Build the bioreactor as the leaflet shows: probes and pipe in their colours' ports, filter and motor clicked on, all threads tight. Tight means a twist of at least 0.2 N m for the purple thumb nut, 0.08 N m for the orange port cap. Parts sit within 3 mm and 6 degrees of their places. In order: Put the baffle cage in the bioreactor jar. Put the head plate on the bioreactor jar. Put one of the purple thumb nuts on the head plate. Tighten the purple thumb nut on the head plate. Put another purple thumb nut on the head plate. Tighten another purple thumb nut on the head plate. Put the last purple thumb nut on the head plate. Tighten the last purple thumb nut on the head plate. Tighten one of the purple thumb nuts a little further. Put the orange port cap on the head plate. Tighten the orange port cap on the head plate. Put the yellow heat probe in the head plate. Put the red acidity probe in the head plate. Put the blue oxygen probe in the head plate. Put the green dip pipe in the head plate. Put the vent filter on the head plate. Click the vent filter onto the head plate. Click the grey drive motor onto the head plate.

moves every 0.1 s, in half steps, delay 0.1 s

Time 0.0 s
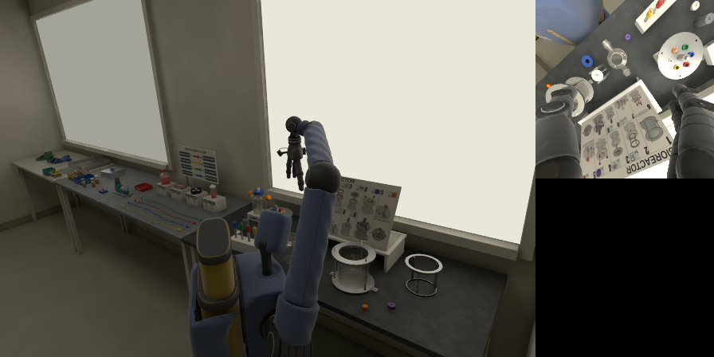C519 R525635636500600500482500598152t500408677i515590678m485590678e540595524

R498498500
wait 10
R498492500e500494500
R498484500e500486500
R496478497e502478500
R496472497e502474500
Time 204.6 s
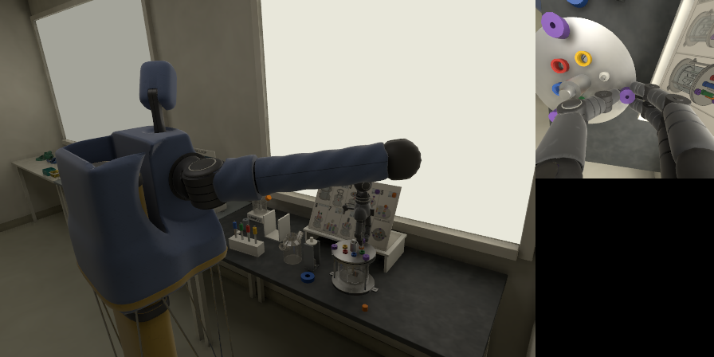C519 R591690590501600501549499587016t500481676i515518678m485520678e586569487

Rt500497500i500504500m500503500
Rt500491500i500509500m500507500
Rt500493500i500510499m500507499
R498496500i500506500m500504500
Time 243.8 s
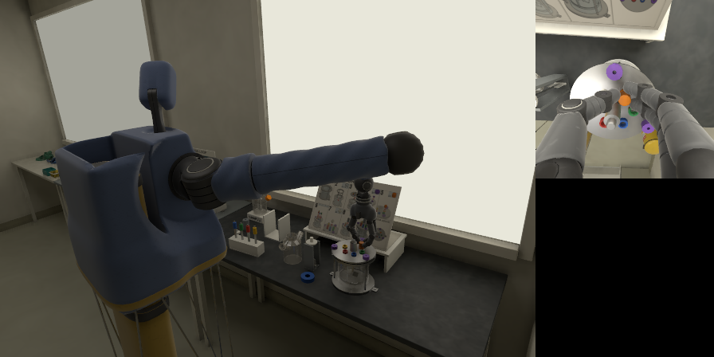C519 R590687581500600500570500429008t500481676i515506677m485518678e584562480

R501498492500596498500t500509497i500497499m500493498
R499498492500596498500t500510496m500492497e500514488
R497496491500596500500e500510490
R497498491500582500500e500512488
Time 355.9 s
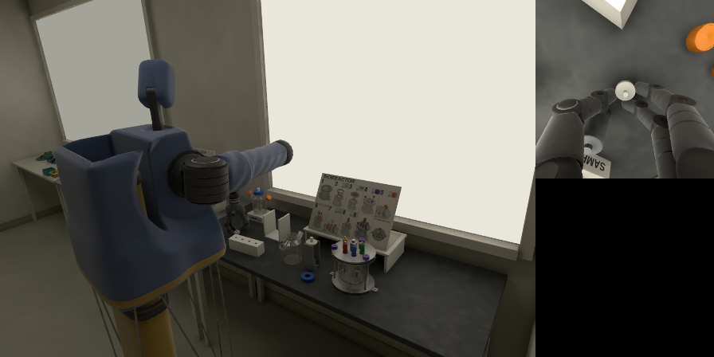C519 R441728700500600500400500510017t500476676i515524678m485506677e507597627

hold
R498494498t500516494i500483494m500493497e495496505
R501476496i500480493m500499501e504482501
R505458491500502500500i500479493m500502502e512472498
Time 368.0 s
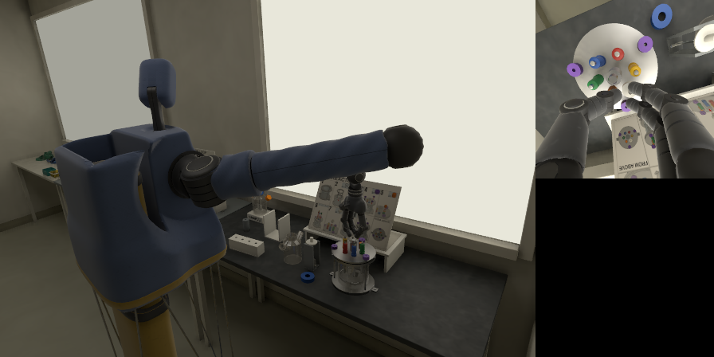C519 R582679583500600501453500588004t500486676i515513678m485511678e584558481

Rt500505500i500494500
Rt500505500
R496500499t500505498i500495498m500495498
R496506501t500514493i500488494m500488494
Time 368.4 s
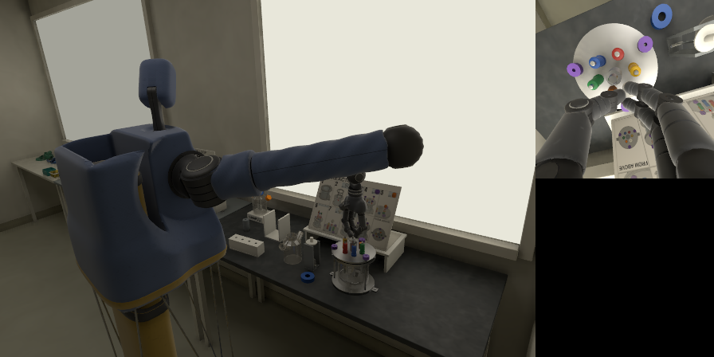C519 R582679583500600501453500588000t500491676i515508678m485507678e584558481

R496512501t500520489i500483492m500483492
R498516502t500523487i500481491m500481490
R498512500t500516491i500487494m500486493
R496504499t500510495i500492497m500492496
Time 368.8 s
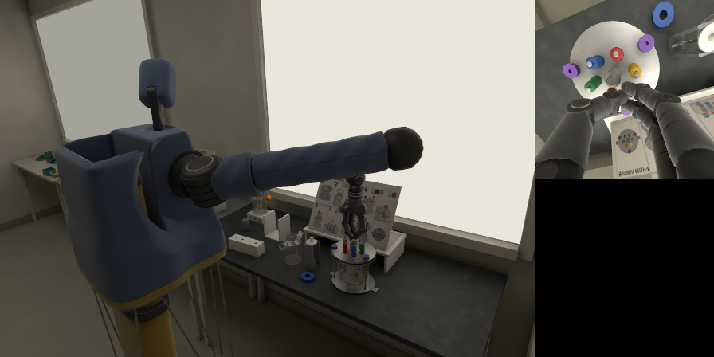C519 R582682583500600500453500588000t500495674i515503676m485503677e584560481

Rt500504498i500497499m500497499
Rt500511494i500492496m500491496
Rt500521487i500484491m500483491
R496500501t500524486i500482490m500481490
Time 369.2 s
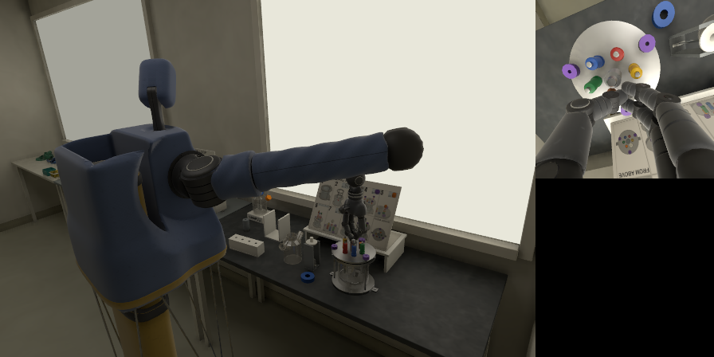C519 R582682583500600501453500588000t500494675i515504677m485503677e584560481

R496504501t500523487
R498508500t500520489i500485492m500483492
R498510500t500522487i500483491m500482491
R496514499
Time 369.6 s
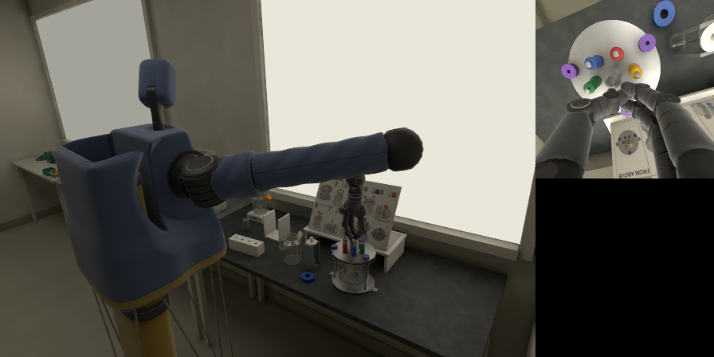C519 R582683583500600501453500588000t500495674i515502675m485502676e584561481

R496516501t500521488i500485492
R496518501t500518491i500488495m500486494
R496520501t500516492i500489495m500488495
R496522499t500517491
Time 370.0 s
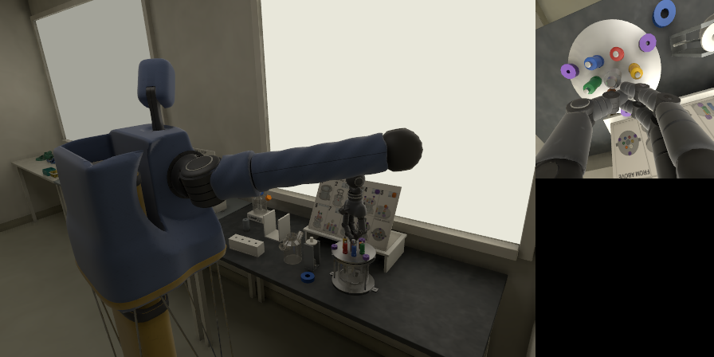C519 R582683583501600501453500588000t500494674i515502675m485501675e585561482

Rt500518490i500489495m500487494
Rt500519490i500488495
Rm500486494
Rt500520489i500487494
R496514499t500517491i500490496m500489495
R496494499t500501497i500505500m500505500e498496498
R496466501t500480502i500524503m500524503e495480491
R491430505t500471503i500529503m500524502
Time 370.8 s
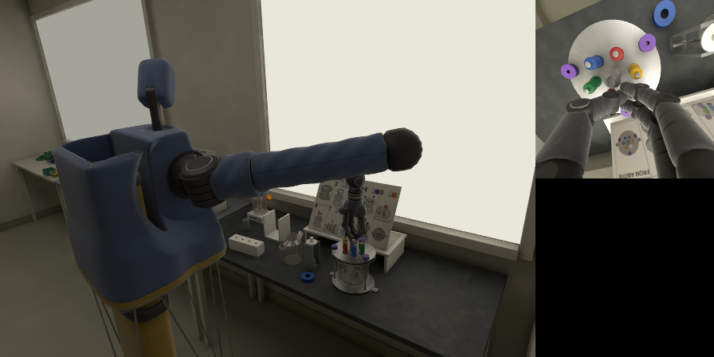C519 R582683583500600500453500588000t500494674i515503676m485502676e584560482

R475418518i500527502m500527502
R449442545i500515501e497458546
R429474570t500495500e497448585
R423490581i500502500e499466597
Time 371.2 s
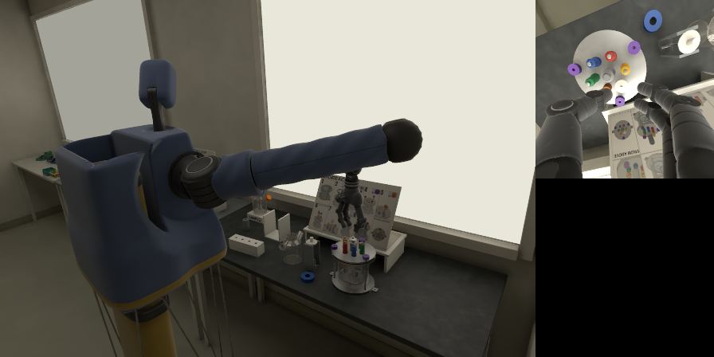C519 R577670588500600501453499588041t500467677i515531678m485530678e583552485

R421500579e500486591
R422504577
R422506575
R420508575e494506594
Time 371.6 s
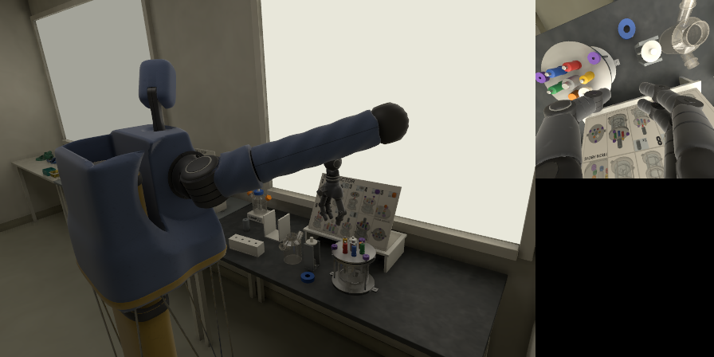C519 R560670605501600500453500588046t500465677i515533678m485533678e583546506

R419508579e489504597
R419510579e487510597
R422512577e483514597
R422512577e479514596
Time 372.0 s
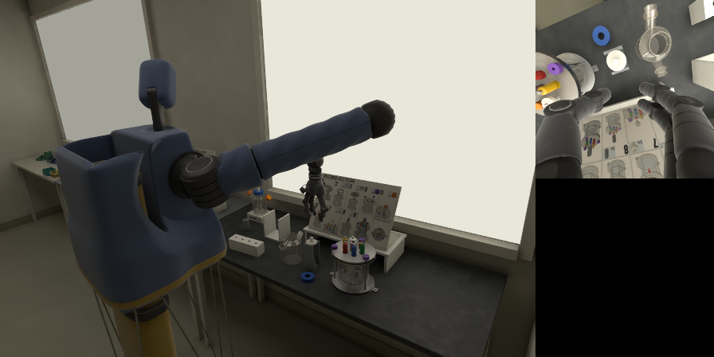C519 R543672621500600500453500588046t500465677i515533678m485533678e580547528

R422512577e475516595
R422512577e471518597
R422514575e467520596
R420516575e466522592
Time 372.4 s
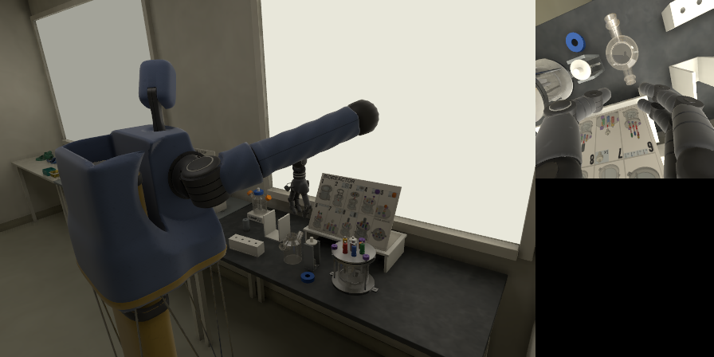C519 R525676640500600500453500588046t500465677i515533678m485533678e572550556

R422516575e462522589
R422516577e456524592
R422516577e452522590
R420518577
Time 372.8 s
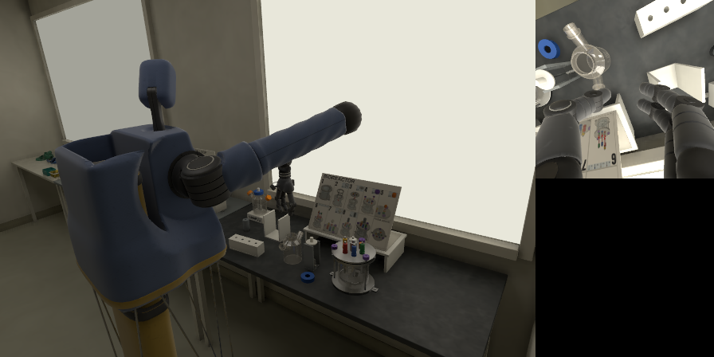C519 R508680657500600500453500588046t500465677i515533678m485533678e562554576

R422518577
R422520575500498498500
R424520575e437524581
R420522577e433524579
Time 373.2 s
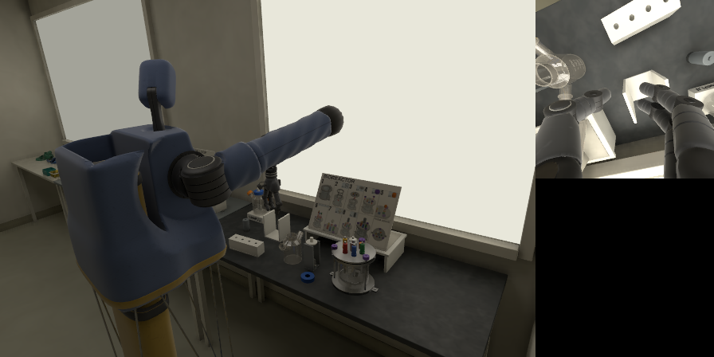C519 R494684671500600499453501588046t500465677i515533678m485533678e552558590

R422522575502500500500e432530575
R422524575e431532570
R424524573e427532568
R424528571e423534565
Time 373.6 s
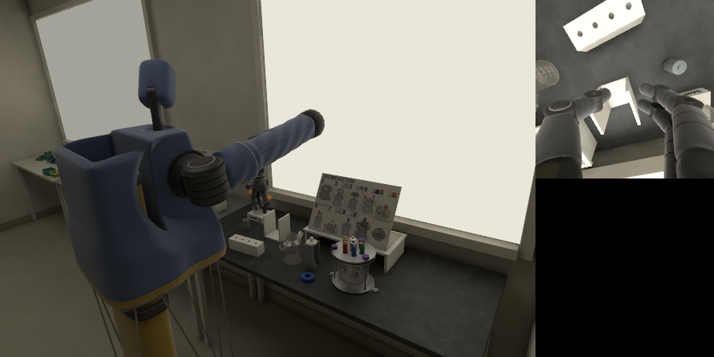C519 R477689688500600499452501588046t500465677i515533678m485533678e536563607

R426528572e420536563
R434528565e425532553
R443528554
R453526543
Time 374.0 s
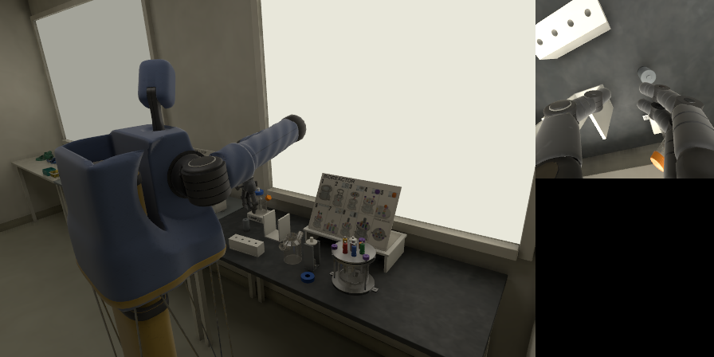C519 R462696703500600499452501588046t500465677i515533678m485533678e519570620

R467524531
R477524521
R486518510
R495506503
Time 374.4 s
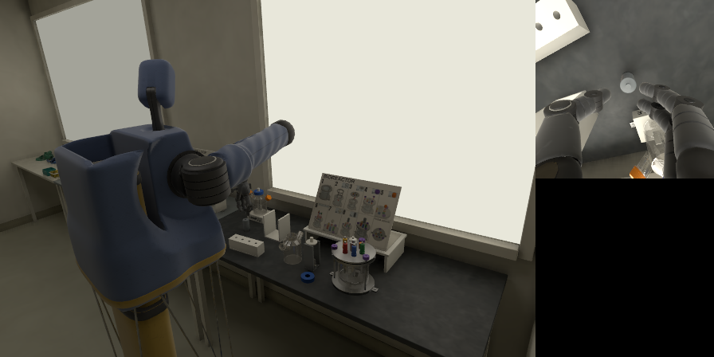C519 R453703711500600499452501588046t500465677i515533678m485533678e508576627

hold
hold
hold
hold
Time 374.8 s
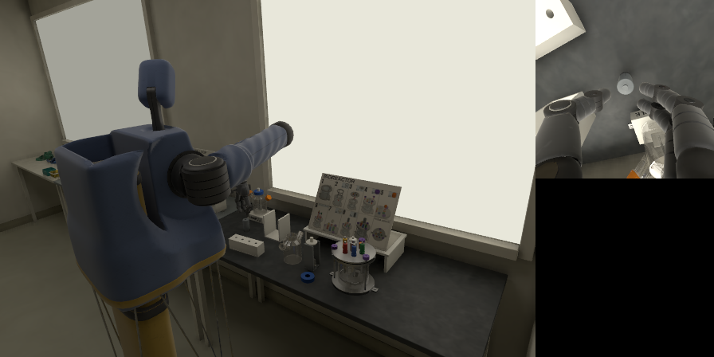C519 R453703711500600500452500588046t500465677i515533678m485533678e508576627

R500498498
hold
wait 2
R500512498
R500530498
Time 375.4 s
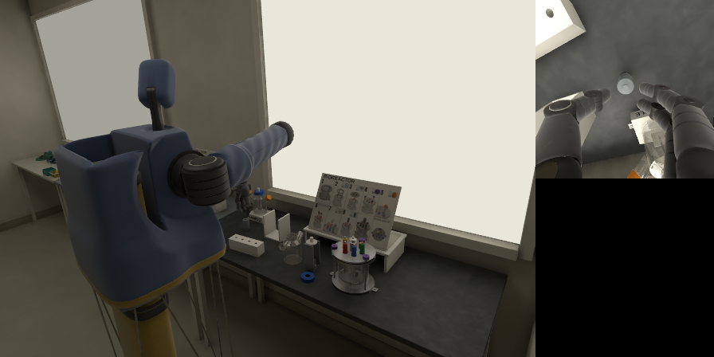C519 R453703711500600500452500588046t500465677i515533678m485533678e508576627

R500542498
R500544498e493532505
R500542498e491528505
R499536496e493526503
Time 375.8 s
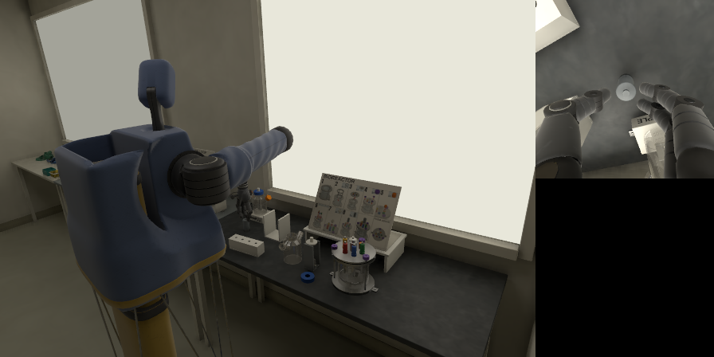C519 R454713711500600500452500588046t500465677i515533678m485533678e508582627

R498524498e496522501
R500514498e496512501
Re498508500
hold
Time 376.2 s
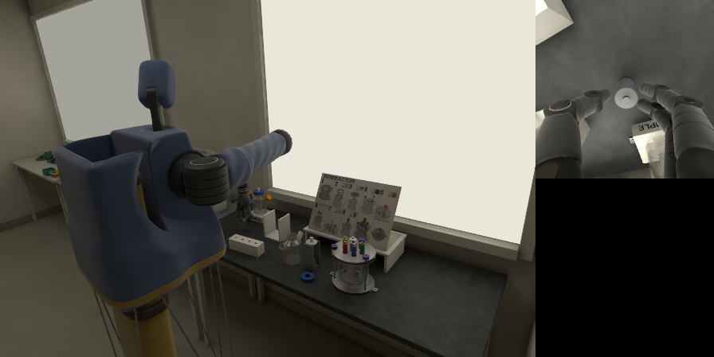C519 R454718711500600500452500588046t500465677i515533678m485533678e506585628

hold
hold
Rt500504500i500496500m500496500
Rt500505500i500495500
Rt500505500i500495500m500496500
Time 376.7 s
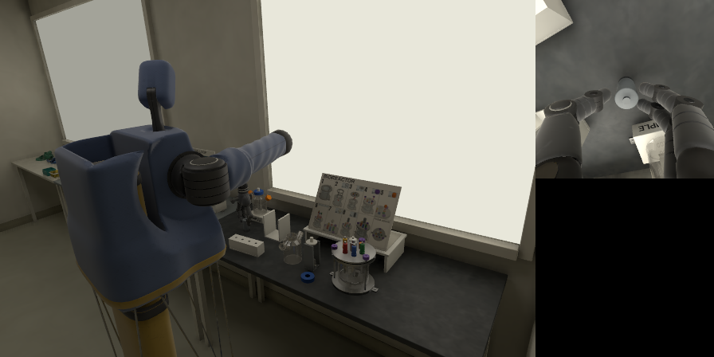C519 R454718711500600500452500588042t500467677i515532678m485532678e507586628

Rt500505500i500495500m500496500
Rt500505500i500495500m500496500
Rt500505500i500495500m500496500
Rt500505500i500500499m500496500
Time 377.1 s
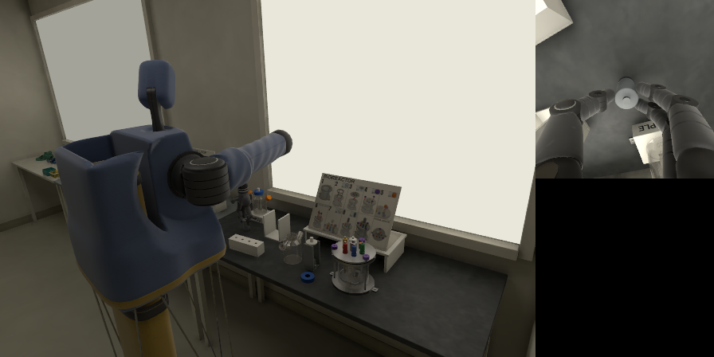C519 R454718711500600500452500588032t500473677i515527678m485527678e507586628

Rt500501500i500499500m500500501
Rt500515494i500487496m500489497
Rt500529487i500476492m500478492
R498496498t500529486i500476491m500477491
R499478496t500528487i500476491
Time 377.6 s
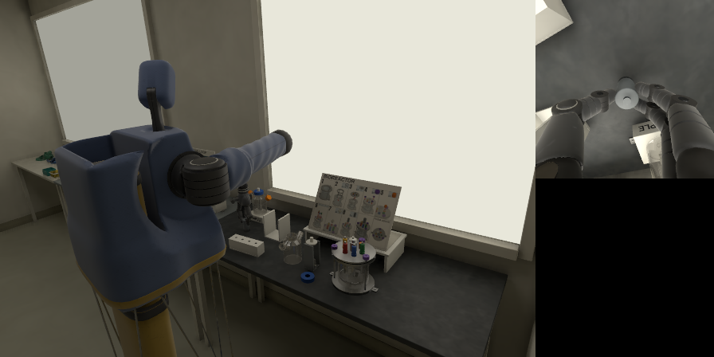C519 R454718711500600500452500588027t500476676i515525678m485525678e507586628

R502456488
R514444464t500531485i500473489m500474490
R522440435t500529487i500474491m500476491
R531444414t500533484i500471489m500473489e578456453
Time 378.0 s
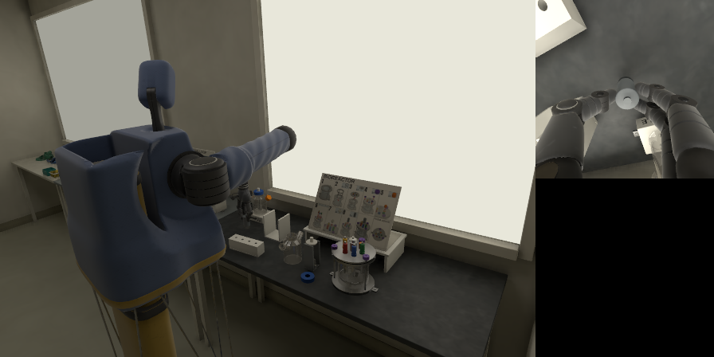C519 R456708704501600501452500588026t500477676i515525678m485525678e515579623

R537446402t500536481i500469487m500470487e583456446
R537452400t500538480i500467486m500469487e582460442
R539456401e578466439
R541458401e577470435
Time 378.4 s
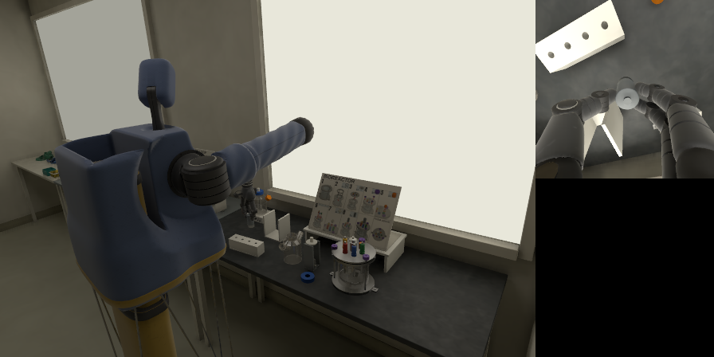C519 R465699683501600501452499588026t500477676i515525678m485525678e533570611

R543456403e571468434
R545458402e570466428
R547458402e568466423
R551460405e565468421
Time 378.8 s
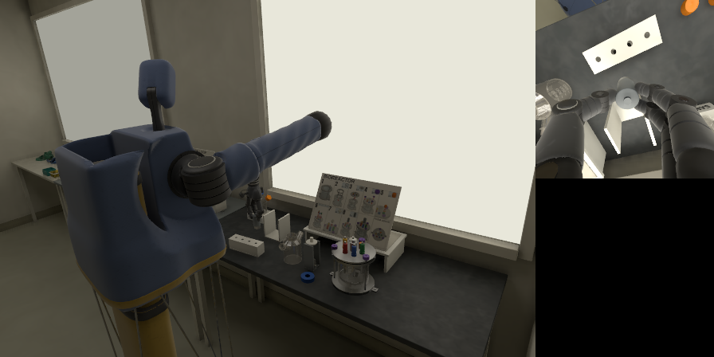C519 R474691665500600501452499588026t500477676i515525678m485525678e545564599

R553460407e563468417
R554462411e559476416
R558462412e558476410
R562464414e555472403
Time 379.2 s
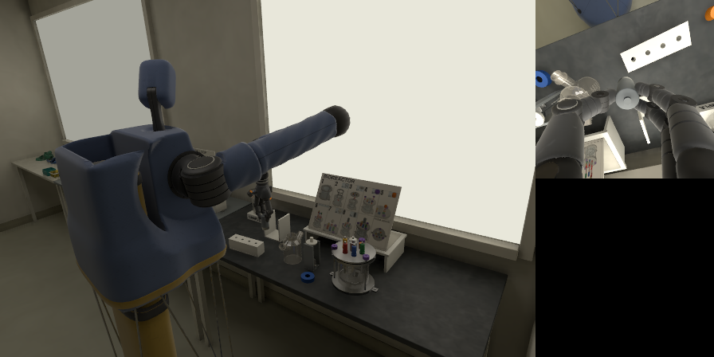C519 R486683646500600501452499588026t500477676i515525678m485525678e559557581

R566462413e552472397
R567464417e548476394
R569464421e545476390
R571466422e539480387
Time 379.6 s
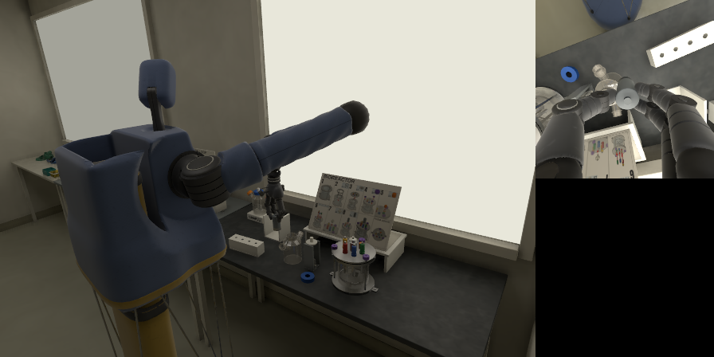C519 R501676627500600501452499588026t500477675i515525678m485525678e570551559

R574464426e536480382
R576466429e530484381
R579466431e524486380
R583466430t500537480m500468486e521492374
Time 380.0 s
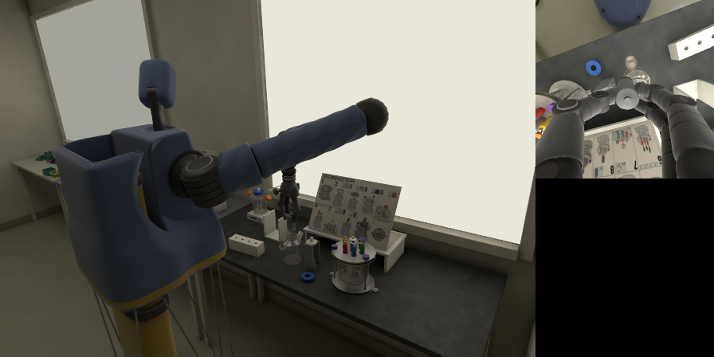C519 R518669611500600501452499588026t500477675i515525678m485525678e578546534

R583466436e514492381
R586470438e510496382
R588470441e505498387
R590472441e500500393
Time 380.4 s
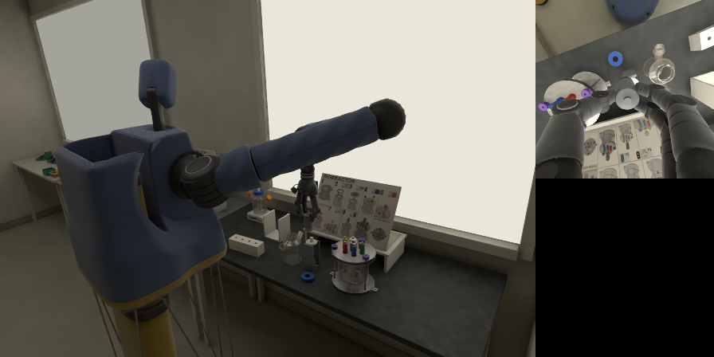C519 R540662596500600501452499588026t500477675i515525678m485525678e582544502

R591472445e495496402
R591474447498500500500e487478415
R593474449e484476421
R588478455e488494431
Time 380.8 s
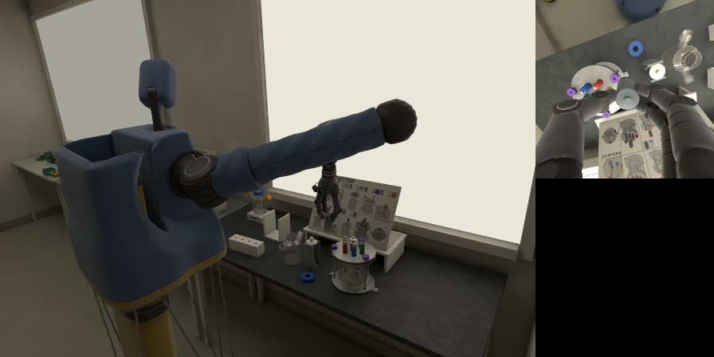C519 R558658585499600500452499588026t500477675i515525678m485525678e581542486

R579486459e493508440
R568492466e495510455
R553496474
R535502483
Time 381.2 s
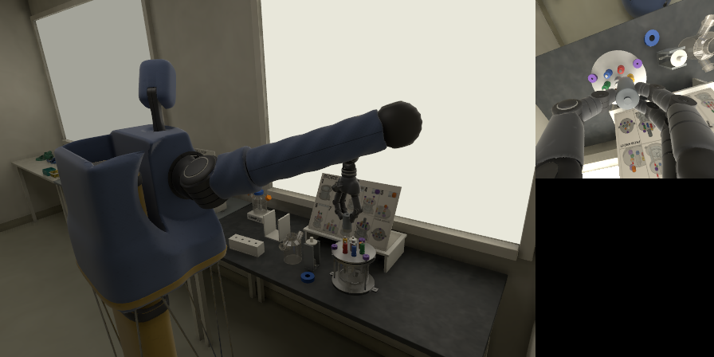C519 R575656577499600500452499588026t500477675i515525678m485525678e578541474

R522508489
R509506495
hold
hold
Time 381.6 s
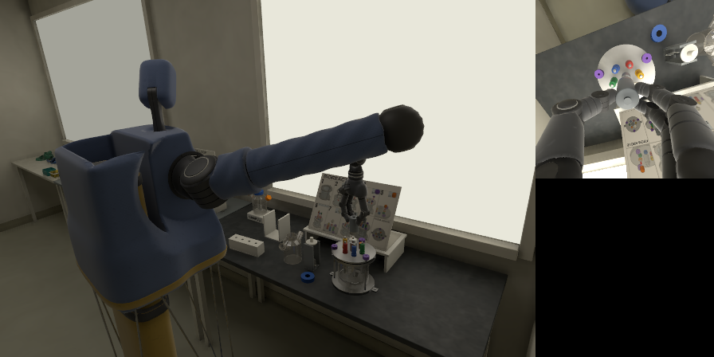C519 R580658575500600500452500588026t500477675i515525678m485525678e579543471

hold
hold
R496494501
R495494503
hold
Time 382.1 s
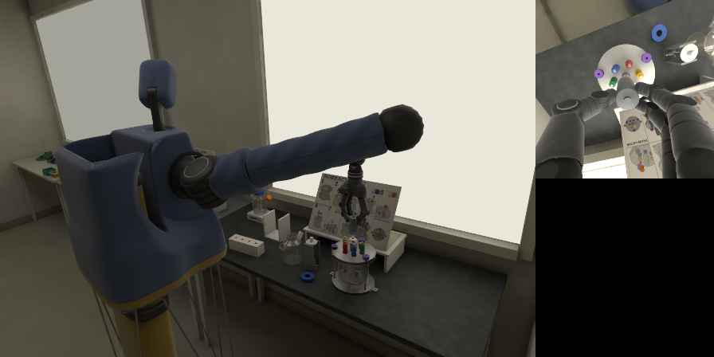C519 R579658575500600500452500588026t500477675i515525678m485525678e579543471

hold
hold
R496498499
R496502499502500502500
R496506497504500503500t500536481i500467485
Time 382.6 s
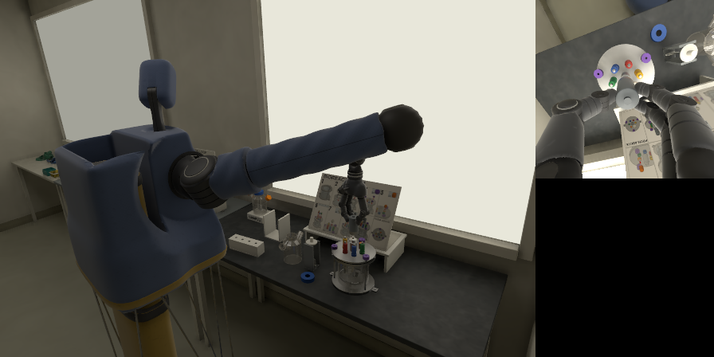C519 R579658575500600500452500588026t500477675i515525678m485525678e579543471

R498506498504500503500
R498506498504500503500
R498506500502500500500
R496508499
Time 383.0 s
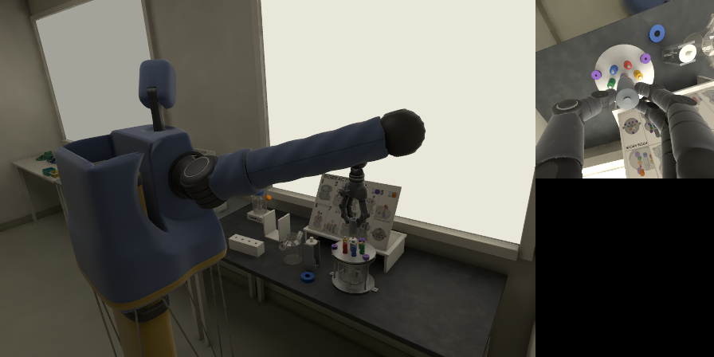C519 R580660575498600502452497588026t500477675i515525678m485525678e579546469

R496508501
R496508501
R496506499
R496506499
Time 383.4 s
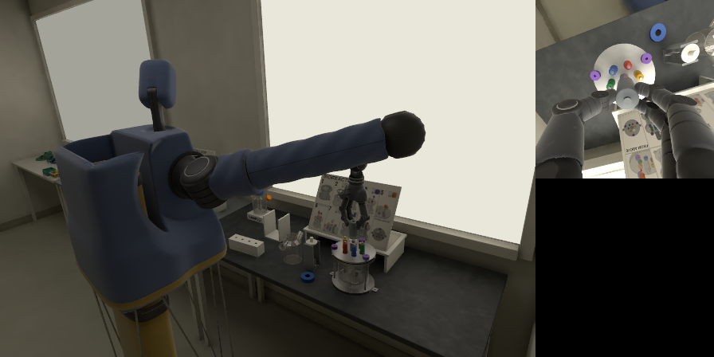C519 R579663575498600502452497588026t500477675i515525678m485525678e579547469

R498504500
R498504500e501504504
R496504501e501504504
R496504501e500502500
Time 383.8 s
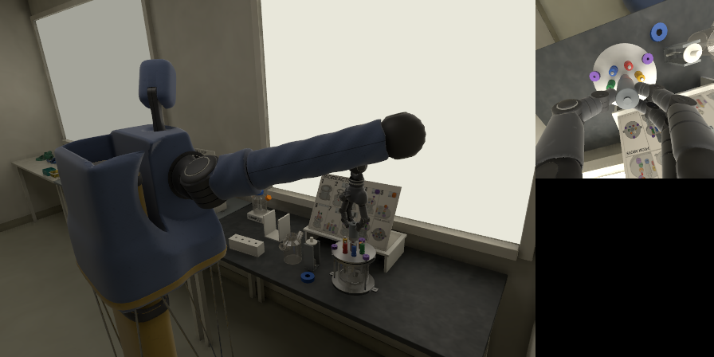C519 R579665575498600502452497588026t500477675i515525678m485525678e580548470

R496506499
R498504500
R496504499
R496502499
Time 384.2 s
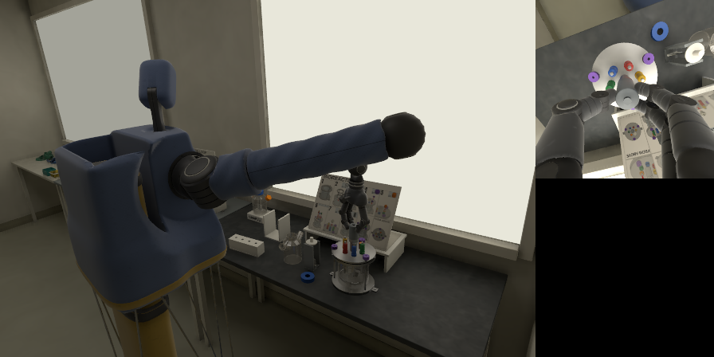C519 R580667575498600502452497588026t500477675i515525678m485525678e580548470

R496500499
R496498501
R496500501
hold
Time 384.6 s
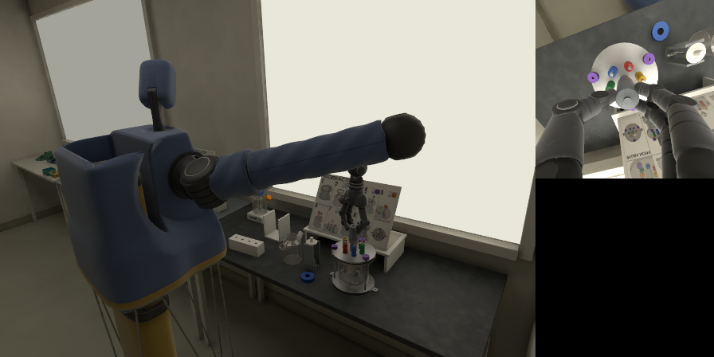C519 R579668575498600502452497588026t500477675i515525678m485525678e580549470

R498500500
R496496499
hold
hold
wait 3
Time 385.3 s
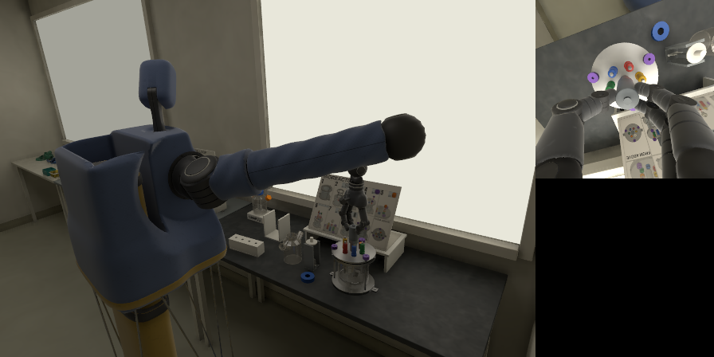C519 R579668575498600502452497588026t500477675i515525678m485525678e580549470

R498500502t500536482m500467485
R498504502
R496506501
R496510499
R498514500
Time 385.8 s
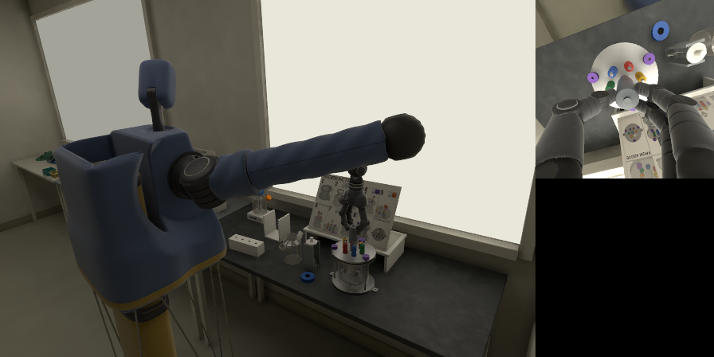C519 R579668575498600502452497588025t500477675i515525678m485525677e580549470

R498516500
R496518499t500538480i500468487m500470488
R496520499
R498522500
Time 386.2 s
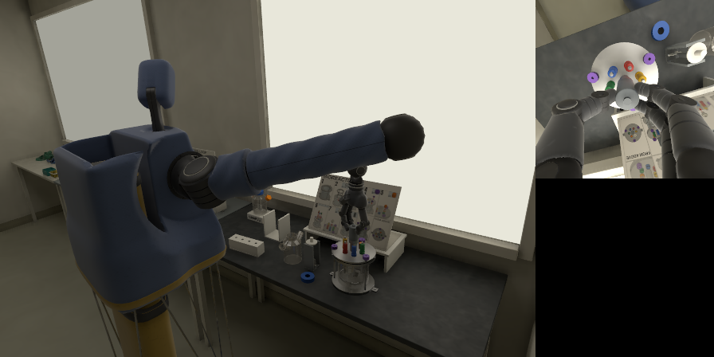C519 R579669575499600503452497588025t500477675i515525677m485525677e580549470

hold
R496520499
hold
Rt500529486i500475491m500477491
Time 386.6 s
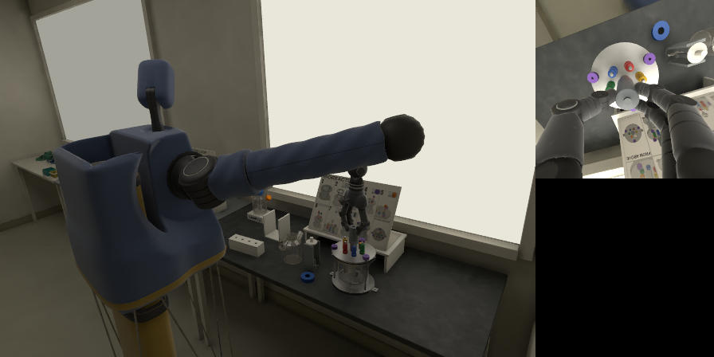C519 R580669575498600503452497588025t500477675i515525677m485525677e580550470

R496508501t500510497i500491498m500492498
R496498501t500499500i500501500m500501500
R496496499t500498500i500502500m500502500
R496496499t500498500i500503500m500503500
Rt500497500i500504500m500504500
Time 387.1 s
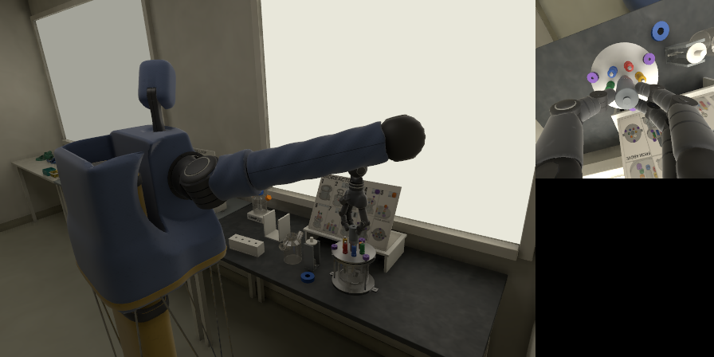C519 R580669575498600502452497588031t500474675i515527678m485527677e580550470

R496494501t500488500i500512500m500512500
R496482499t500486501m500510501
R496468499t500490501i500508500
R496452499t500496501i500502500e493480493
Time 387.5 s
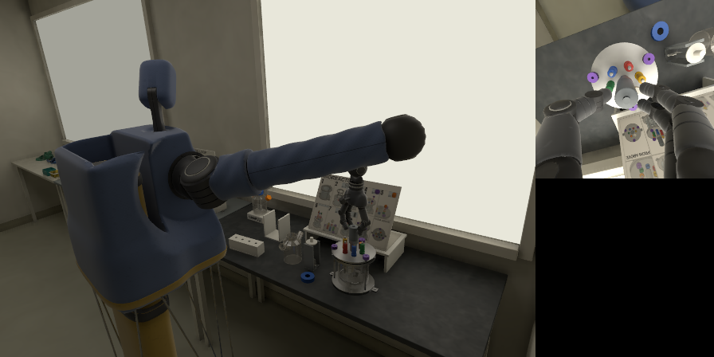C519 R580666575498600503452497588052t500462676i515537678m485536678e580549469

R496438501m500501500e491474493
R498426502e489472490
R496426501e489474490
R496432501e491474495
